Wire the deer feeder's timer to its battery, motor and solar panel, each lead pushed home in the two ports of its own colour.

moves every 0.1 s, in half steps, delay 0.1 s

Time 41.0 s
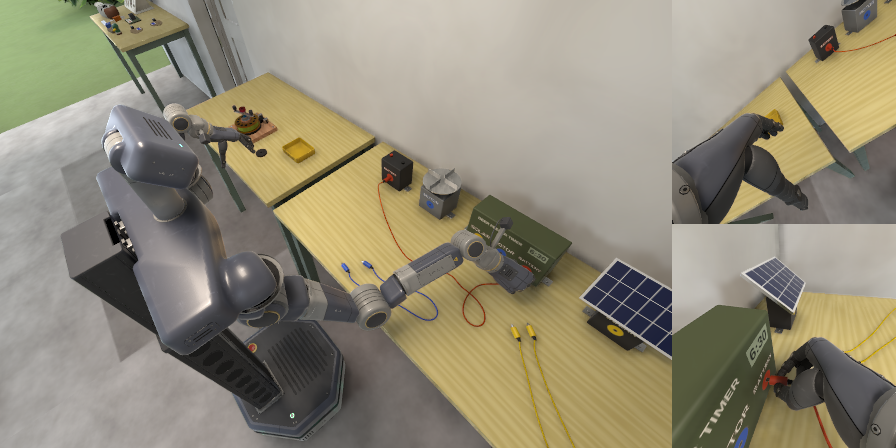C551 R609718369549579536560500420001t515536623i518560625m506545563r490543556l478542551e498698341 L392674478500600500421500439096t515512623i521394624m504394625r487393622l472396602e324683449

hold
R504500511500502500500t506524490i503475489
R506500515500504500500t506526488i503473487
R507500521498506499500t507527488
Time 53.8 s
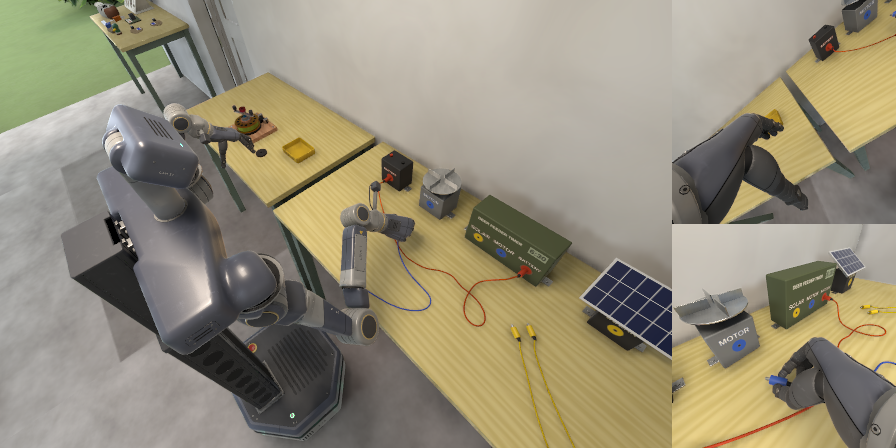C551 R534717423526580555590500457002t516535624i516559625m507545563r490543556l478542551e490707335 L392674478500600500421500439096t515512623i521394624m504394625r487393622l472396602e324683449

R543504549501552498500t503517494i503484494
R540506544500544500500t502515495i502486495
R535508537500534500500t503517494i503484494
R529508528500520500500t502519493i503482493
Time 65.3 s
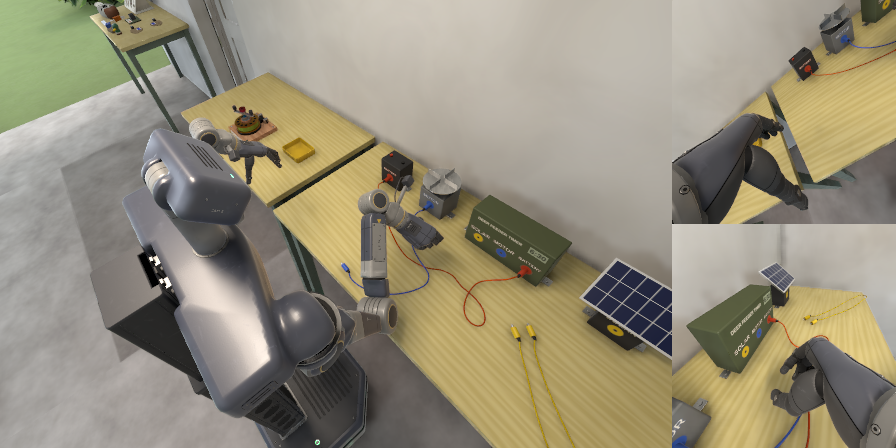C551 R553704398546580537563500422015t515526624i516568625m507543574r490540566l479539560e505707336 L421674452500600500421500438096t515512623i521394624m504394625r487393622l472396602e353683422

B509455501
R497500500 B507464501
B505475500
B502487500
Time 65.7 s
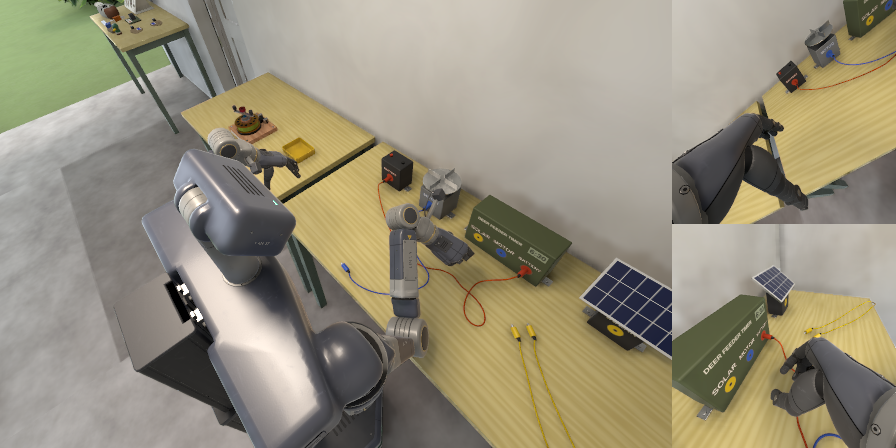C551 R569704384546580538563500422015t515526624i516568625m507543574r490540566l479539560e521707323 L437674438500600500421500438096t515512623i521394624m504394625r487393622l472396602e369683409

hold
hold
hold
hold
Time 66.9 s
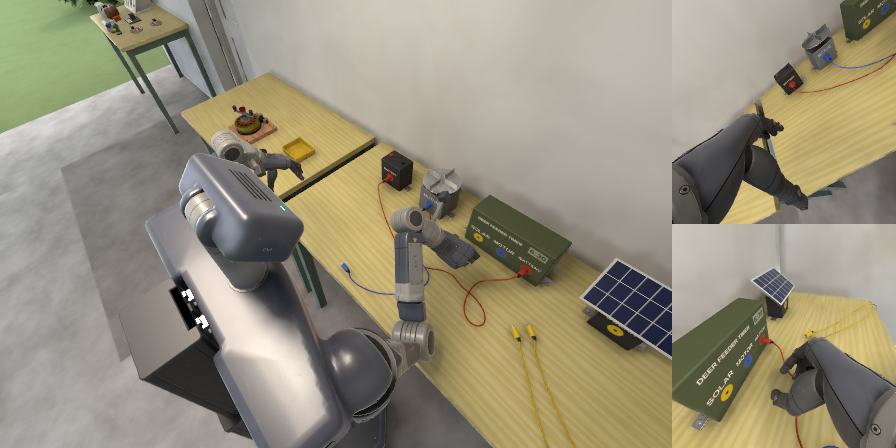C551 R571703383546580538564500423015t515526624i516568625m507543574r490540566l479539560e524707321 L439674436500600500421500438096t515512623i521394624m504394625r487393622l472396602e371683406

R475468521510476490500e523494487
R465464525510468490500e525492484
R452462526509462489500e528492481
R436464523510456487500e530492478
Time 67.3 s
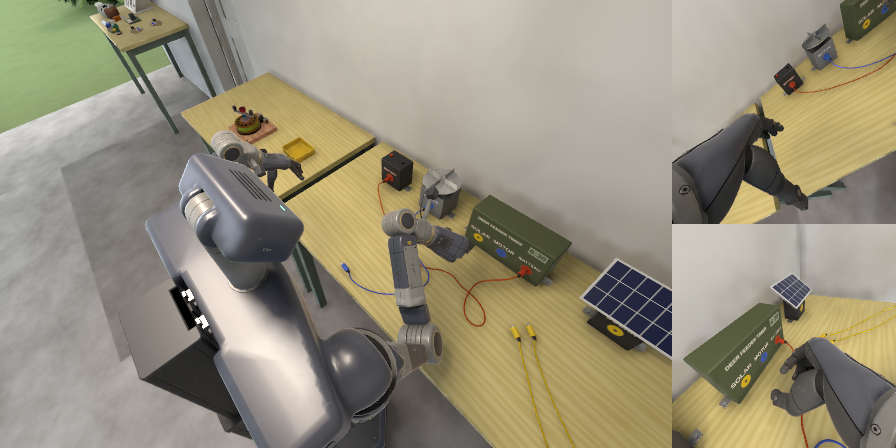C551 R565696388543574552577500436015t515526624i516568625m507543574r490540566l479539560e528706318 L439674436500600500421500438096t515512623i521394624m504394625r487393622l472396602e371683406

R420470521507450488500e534490473
R408480514503446490500e535488472
R396492502501444493500e535488469
R386506489497442495500e535488466
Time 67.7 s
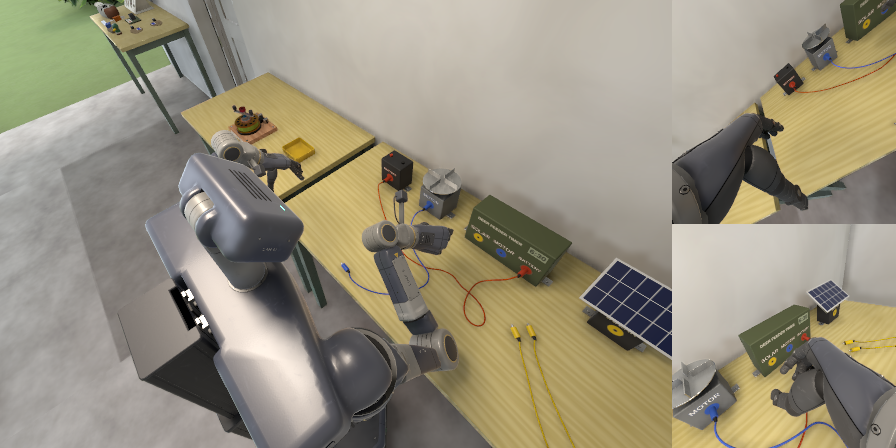C551 R548689394527568568595495468015t515526624i516568625m507543574r490540566l479539560e535704313 L439674436500600500421500438096t515512623i521394624m504394625r487393622l472396602e371683406

R383516476494442495500e532486466
R383524464491442498500e530486465
R388530452487446500500e526488467
R398534442485450503500e522488469
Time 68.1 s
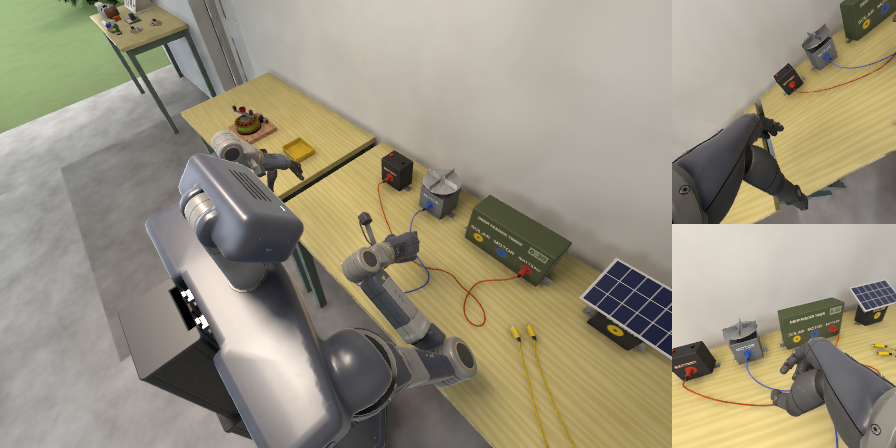C551 R521692389498570571599491512015t515526624i516568625m507543574r490540566l479539560e542701305 L439674436500600500421500438096t515512623i521394624m504394625r487393622l472396602e371683406

R412532440486456504500e518490471
R426526442488464506500e514492476
R441522448488472506500e512492482
R457516461492480504500e508492486
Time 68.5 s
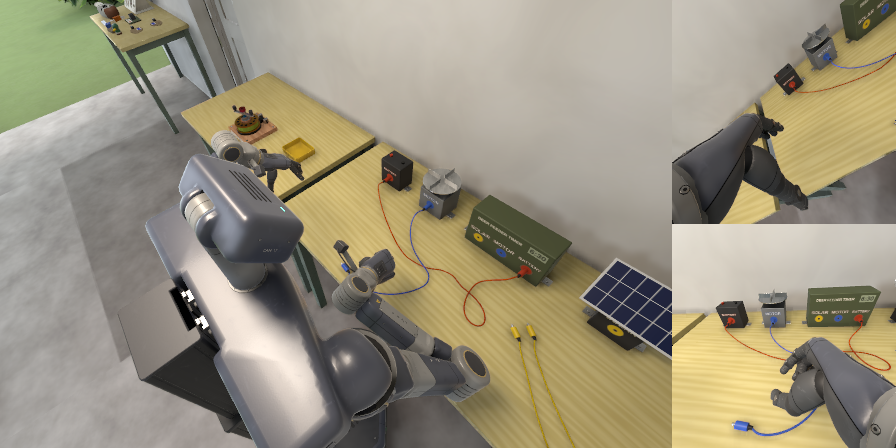C551 R500698376475577559590496544015t515526624i516568625m507543574r490540566l479539560e546699299 L439674436500600500421500438096t515512623i521394624m504394625r487393622l472396602e371683406

R476510476495488503500e505496491
R492506488496494502500
hold
hold
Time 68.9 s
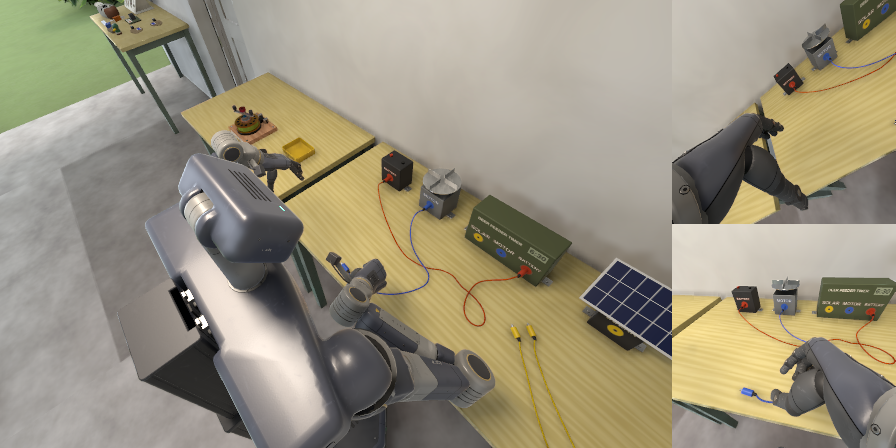C551 R493700370467579552585500553015t515526624i516568625m507543574r490540566l479539560e548698296 L439674436500600500421500438096t515512623i521394624m504394625r487393622l472396602e371683406

R500502500
hold
R498508503
R489526514
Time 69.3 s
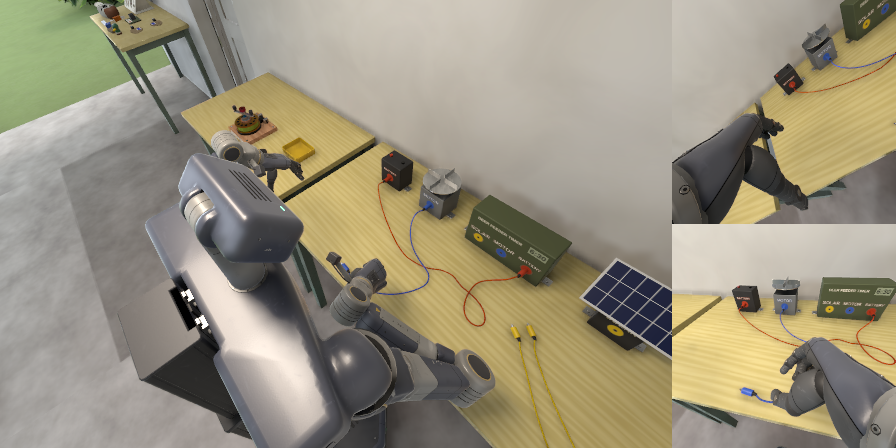C551 R493701371467579552585500553015t515526624i516568625m507543574r490540566l479539560e548698296 L439674436500600500421500438096t515512623i521394624m504394625r487393622l472396602e371683406

R482542526
R478554534501500498500
R477556535e488510516
R479546529e489506517
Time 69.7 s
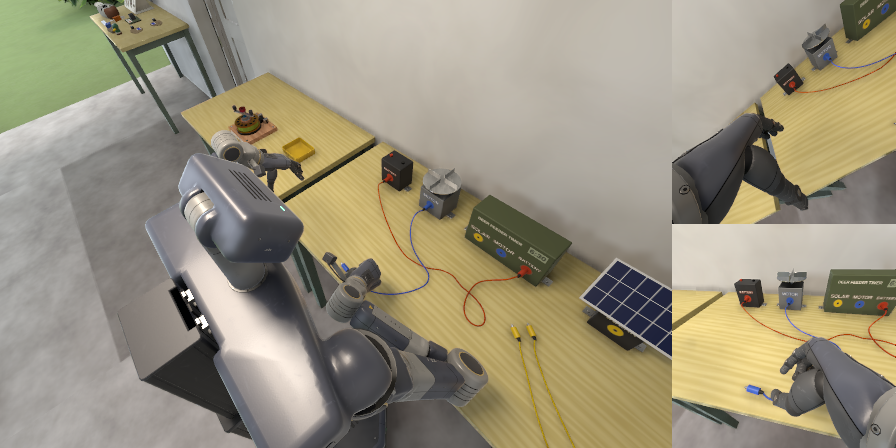C551 R489710377467579552584500554015t515526624i516568625m507543574r490540566l479539560e545700298 L439674436500600500421500438096t515512623i521394624m504394625r487393622l472396602e371683406

R485532519e491506511
R492516507
hold
hold
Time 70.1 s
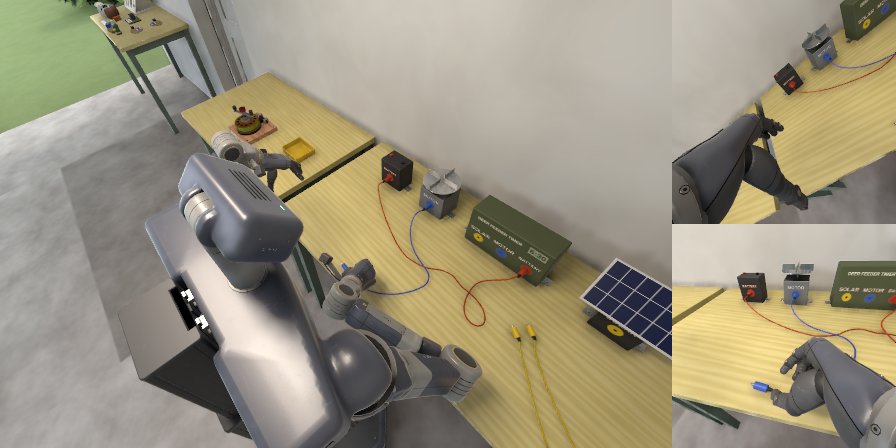C551 R487716381467579552584500554015t515526624i516568625m507543574r490540566l479539560e543702300 L439674436500600500421500438096t515512623i521394624m504394625r487393622l472396602e371683406

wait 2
R490518515
R481536531
R478546534
R482546529
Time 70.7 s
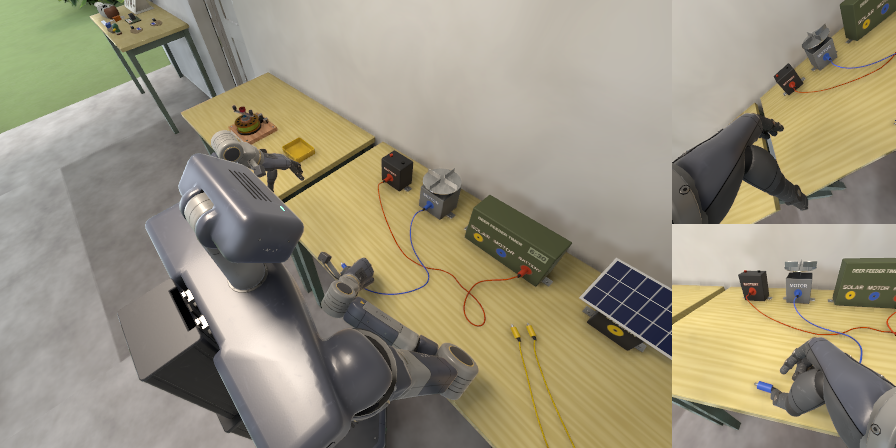C551 R485719384467579552584500553015t515526624i516568625m507543574r490540566l479539560e541703302 L439674436500600500421500438096t515512623i521394624m504394625r487393622l472396602e371683406

R488540518e494504508
R494530508
R496518502
hold
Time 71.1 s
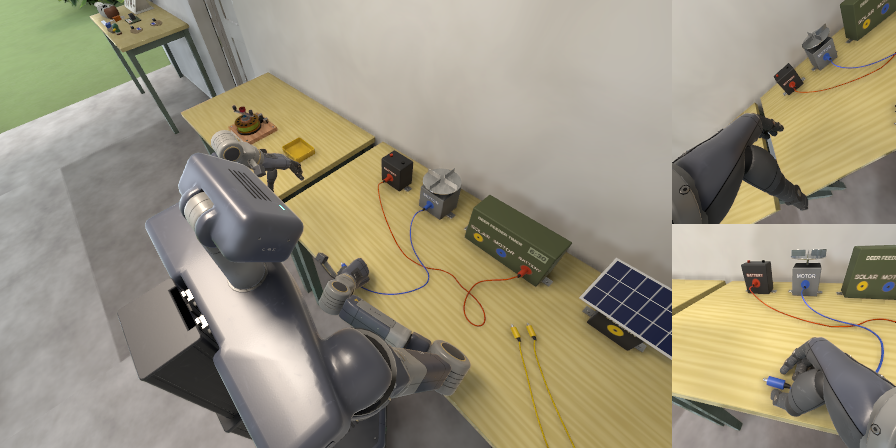C551 R482728389467579552584500554015t515526624i516568625m507543574r490540566l479539560e538705304 L439674436500600500421500438096t515512623i521394624m504394625r487393622l472396602e372683406

hold
Rt499499501
Rt499502501i500498501
R500502500t499503500i500497500
R499502502t499505500i500496500
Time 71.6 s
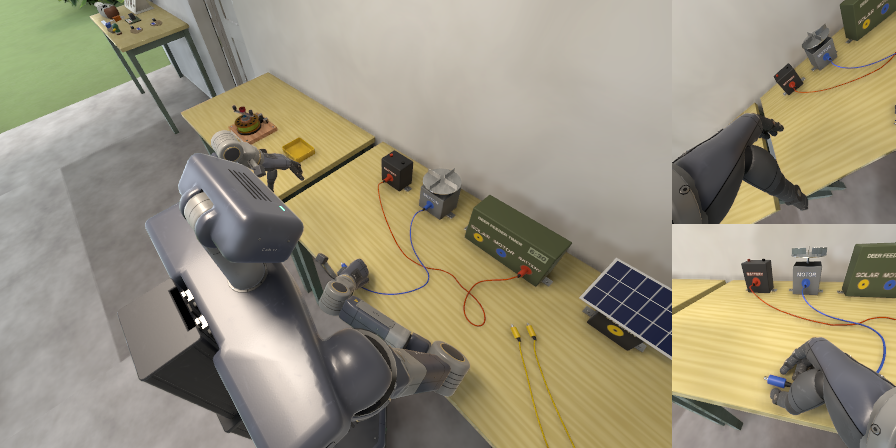C551 R482728389467579552584500554013t516527625i516567626m507543574r490540566l479539560e538705304 L439674436500600500421500438096t515512623i521394624m504394625r487393622l472396602e372683406

Rt499506500i500495500
hold
Rt499505500i500495500
Rt498506500i500495500
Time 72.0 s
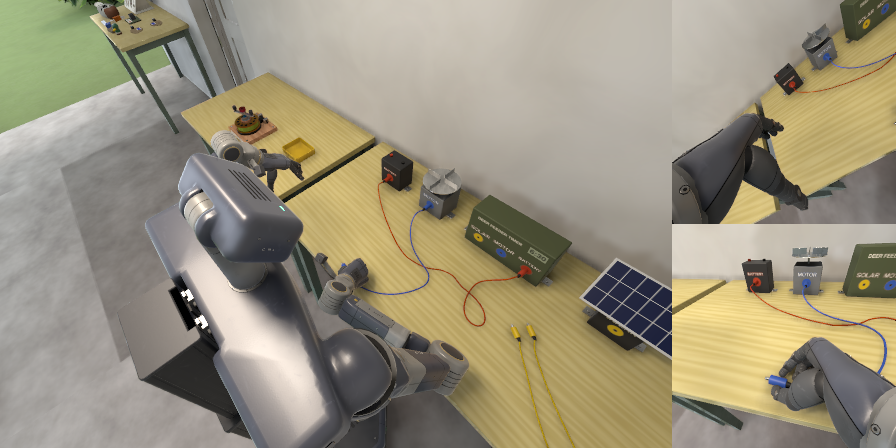C551 R482728389467579552584500554006t517532625i516562626m507543574r490540566l479539560e538705304 L439674436500600500421500438096t515512623i521394624m504394625r487393622l472396602e372683406

Rt498506499i500495500
Rt499505498i501496499
Rt500512496i502489496m500500497r500500498l500501498
Rt501518493i503483493r500500497l501500497
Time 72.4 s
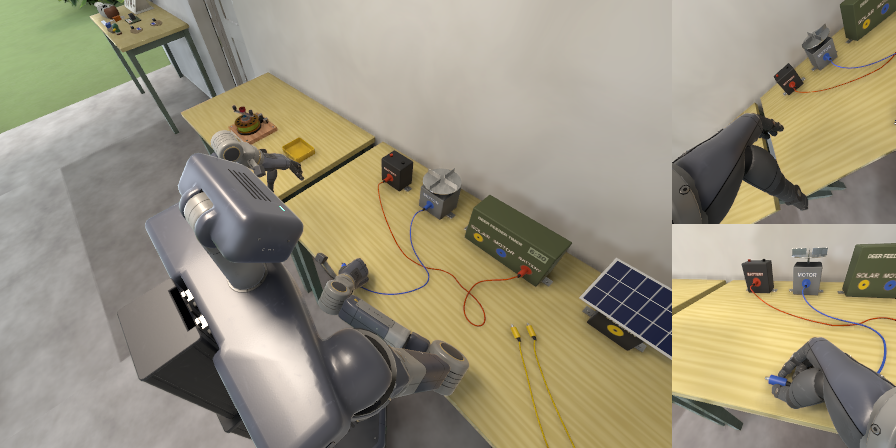C551 R482728389467579552585500553003t516534625i516560626m507543574r490540566l479539560e538705304 L439674436500600500421500438096t515512623i521394624m504394625r487393622l472396602e372683406

R501500498t500515495i502486495m500500497l501501497
R504484498t500512496i502490496m500500497r500500497l501501497
R512464497502502501500t499508497i501493497m500500497r500500497
R529452495500512500500t500508497m500500497l500500498e504494511
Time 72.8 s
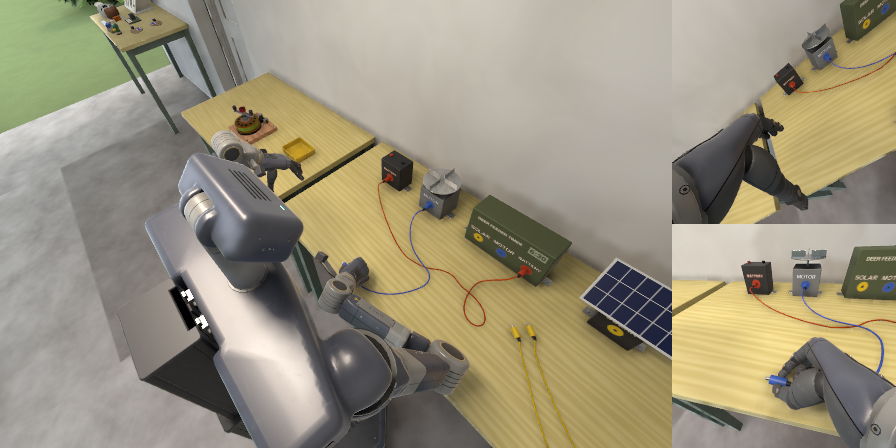C551 R482725389467579552585500553002t516535624i516559625m507544570r490540562l479540556e538705305 L439674436500600500421500438096t515512623i521394624m504394625r487393622l472396602e372683406

R551448494500526500500m500500497r500500497l500500498e500496516
R572464493500534500500t501509497i501491497m500500497l500500498
R590482492500540500500t501511497i502489497m500500497r500501497l500501498
R599496491500542500500t501509498i501491498m500500497l500501498e506500477
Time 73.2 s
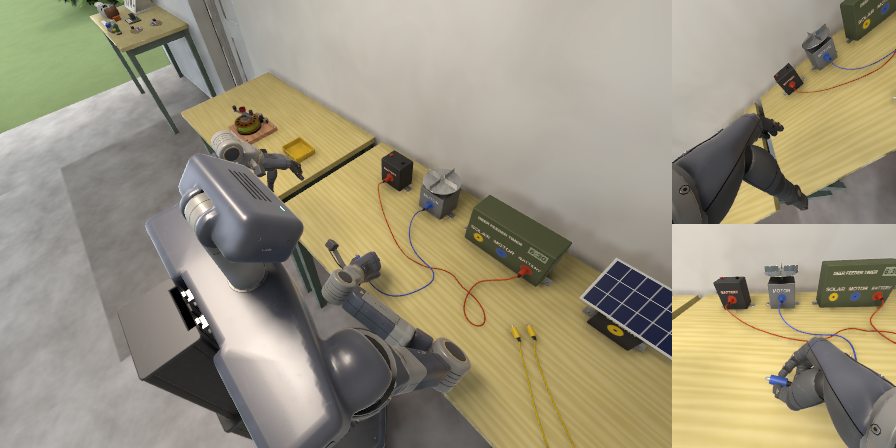C551 R496716389478579558594500535002t516535624i516560625m507544566r490540559l479540553e539704306 L439674436500600500421500438096t515512623i521394624m504394625r487393622l472396602e371683406

R601502491501542498500t501508498i501492498e509498479
R601504491501542498500m500501498r500501499l500501499e506500482
R600502493500542500500e503500487
R600502493500542500500r499501499e503498492
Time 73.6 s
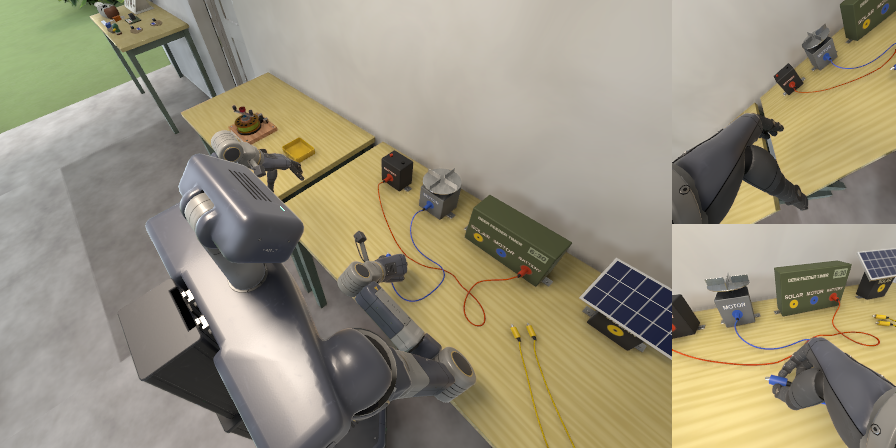C551 R519716387498579562600500504003t516534624i516560626m507544564r490541557l478541551e540705300 L439674436500600500421500438096t515512623i521394624m504394625r487393622l472396602e371683406

R600504493498542499500e506496499
R600504493498542499500e506494505
R599502494500540500500t501509497i501491497r500501499e507492508
R599502494500542500500i501492497e508490512
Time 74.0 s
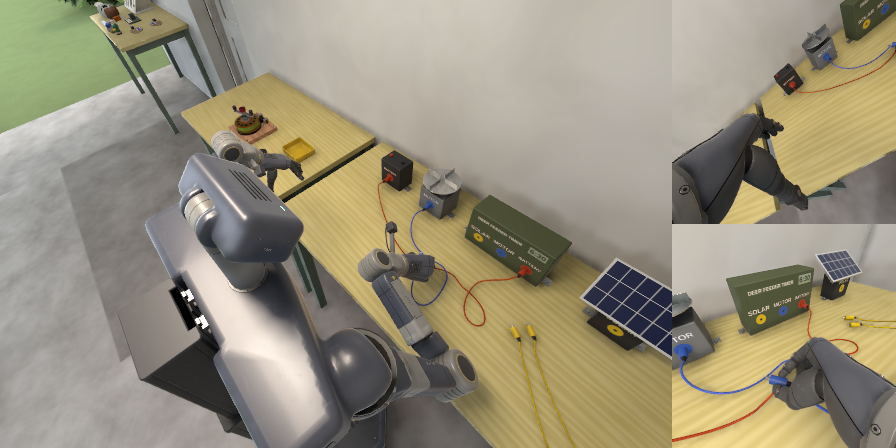C551 R542716386517579559596500472003t516534624i516560626m507545563r490542556l478542551e541704299 L439674436500600500421500438096t515512623i521394624m504394625r487393622l472396602e371683406

R599502494500542500500e509486517
R599502494501542498500t501508498e511484522
R602504494501542498500e511480524
R601506495500540500500e512478530
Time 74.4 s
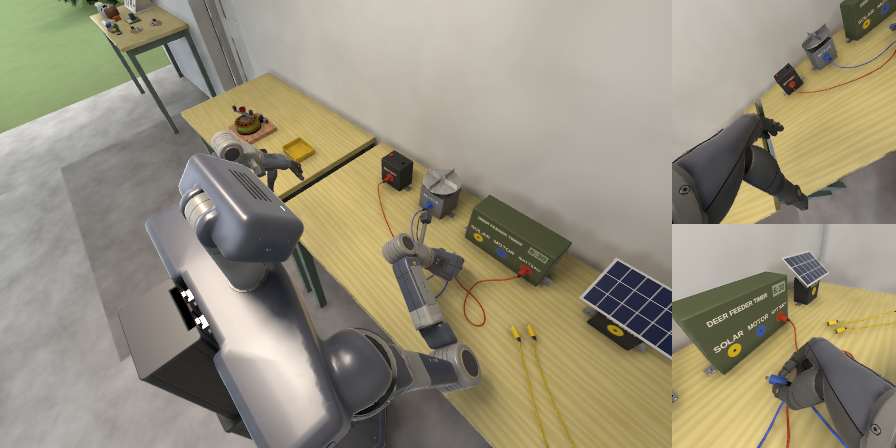C551 R566717385535579550582500443003t516534624i516560625m507545563r490543556l478542551e543701303 L439674436500600500421500438096t515512623i521394624m504394625r487393622l472396602e371683406

R595506496500538500500t501509497i502491497e511474531
R583506495500532500500t501511497i502489497
R571506495498526499500t501513496i502488496
R552508495498516499500t501515495i502486495
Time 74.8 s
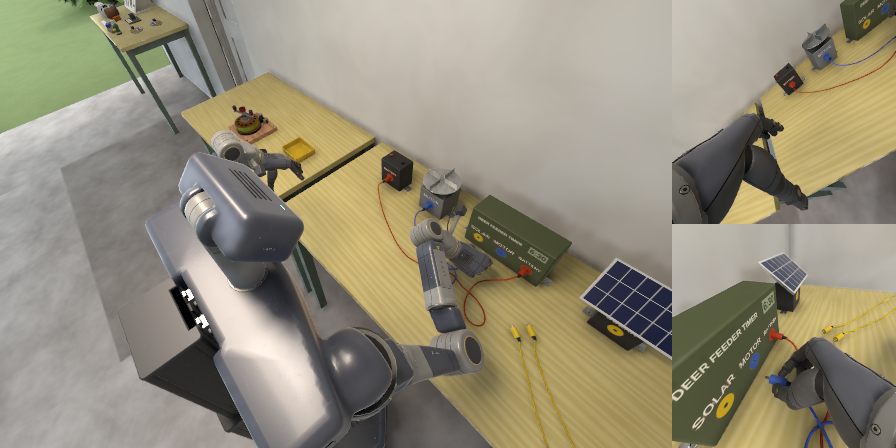C551 R586718384547579539564500423002t517535624i516559625m507545563r490543556l478542551e545696309 L439674436500600500421500438096t515512623i521394624m504394625r487393622l472396602e372683406

R535504497t501516494i502484494
R517502495t501514495i502486495
R505500497t500508497i501491497m500501499l500500499
Rt500507498i501492498
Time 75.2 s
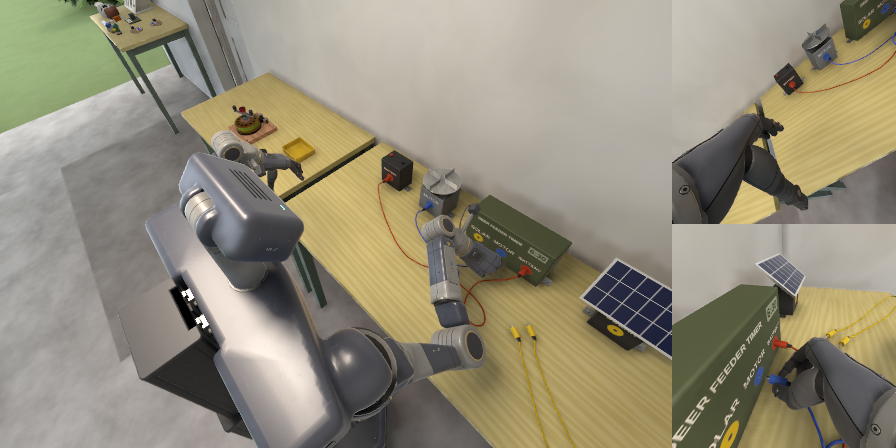C551 R593719383549579536560499420002t517535624i516559625m507545563r490543556l478542551e546694311 L439674436500600500421500438096t515512623i521394624m504394625r487393622l472396602e372683406

hold
hold
R506500502503498500500t501510497i502491497
R514500508502496501500
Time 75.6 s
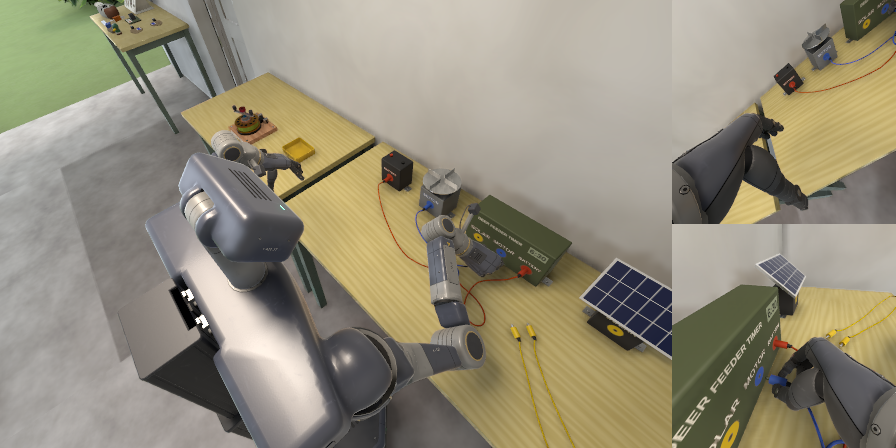C551 R593719383549579537561500420003t517534624i516559626m507546562r490543556l478542550e546694311 L439674436500600500421500438096t515512623i521394624m504394625r487393622l472396602e372683406

R515500510t501511497i502490496
R511500509500498500500
Ri501490497
R503500500t501512497i501489497
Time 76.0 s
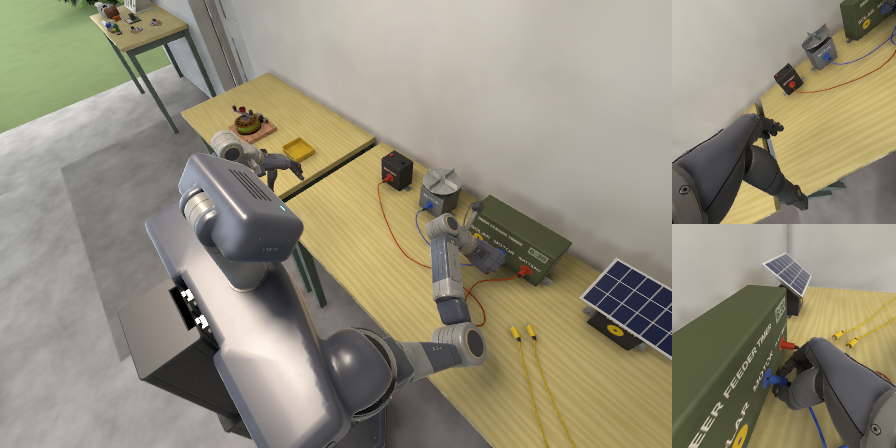C551 R596718385548580538562500421003t516535624i516559625m507546562r490543556l478542550e547693312 L439674436500600500421500438096t515512623i521394624m504394625r487393622l472396602e372683406

Rt502514496i502486496
Rt503516495i503484494
Rt504519493i504480492l501500501
R503502505501502498500t504526489i505473488
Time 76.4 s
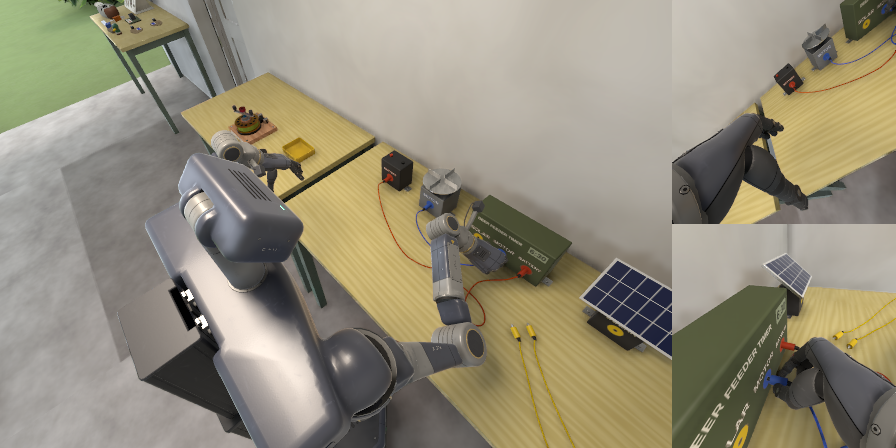C551 R596718385548579538562500422002t516535624i516559626m507546562r490543556l478542550e547693312 L439674436500600500421500438096t515512623i521394624m504394625r487393622l472396602e372683406

R507502511501504498500t505528487i505472486
R509500515500506500500
R509500517502506501500
hold
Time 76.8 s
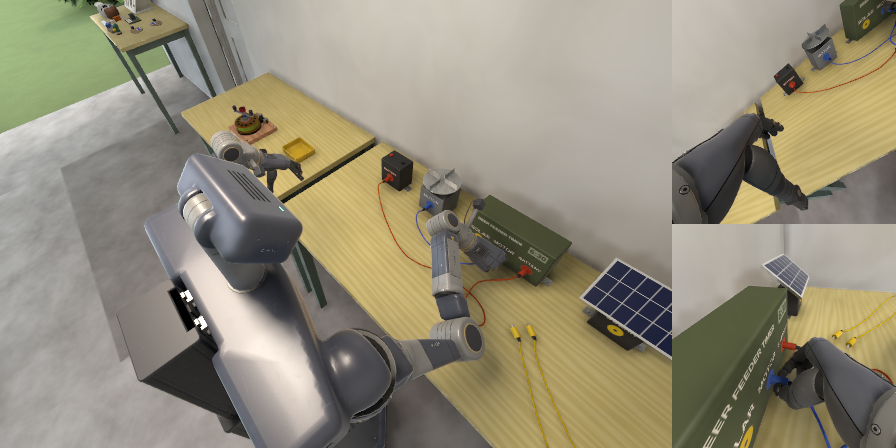C551 R597718387549580536559500419001t515536624i516559625m507546562r490543556l478542551e546691315 L439674436500600500421500438096t515512623i521394624m504394625r487393622l472396602e372683406

R504500508501500498500
R505500507
hold
hold
R503500502
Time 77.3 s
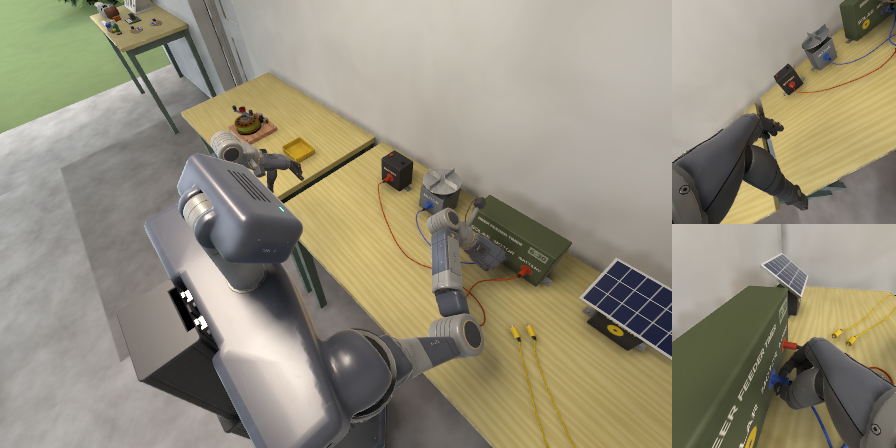C551 R597718387549580535558500418001t515537623i515560626m507546562r490543556l478542551e546690317 L439674436500600500421500438096t515512623i521394624m504394625r487393622l472396602e372683406

R500502500
R498502496
R496502492
hold
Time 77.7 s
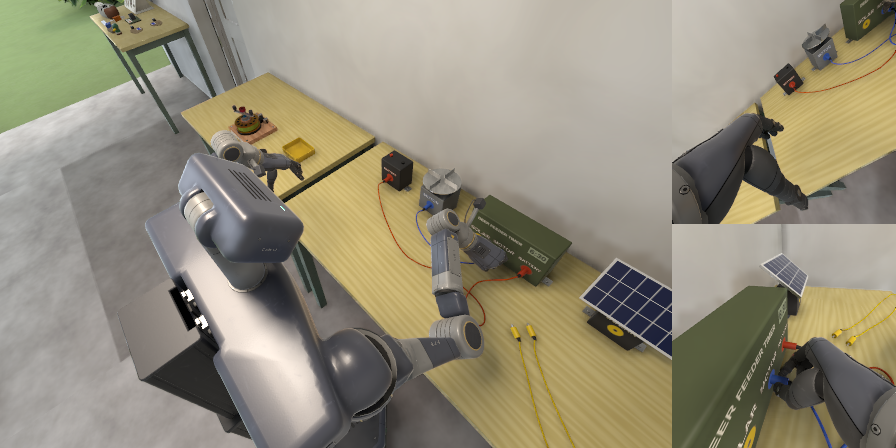C551 R597718387549579535558500419001t516537624i516560625m507546562r490543556l478542551e546691316 L439674436500600500421500438096t515512623i521394624m504394625r487393622l472396602e371683406

R497500495t504524490i505474488
Rt505527488i506471486
hold
Rt504523491i505475489
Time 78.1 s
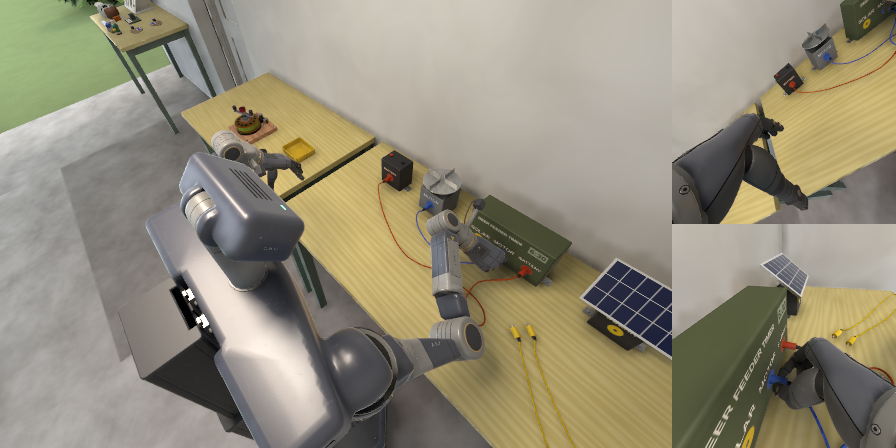C551 R597718387549579536558500419001t517536624i516559625m507546562r490543556l478542551e546692315 L439674436500600500422500438096t515512623i521394624m504394625r487393622l472396602e371683406

Rt501510497i502489497
R498500499t499500500i500501500
Rt500499500i500502500
Rt500498500i499503500
Rt500497499i499504499
